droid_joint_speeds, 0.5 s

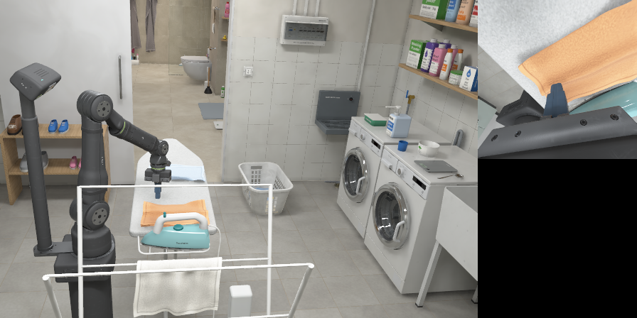R joints -44 11 113 -7 62 -30, 281 219 966, -1 -16 -99, 97 -22 2, 0. Camera 296 -1569 1928, 17 90 -39, 98 -16 7

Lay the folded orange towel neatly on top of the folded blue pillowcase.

[0.00, 0.14, -0.38, 0.20, 0.02, 0.41, 1.00]
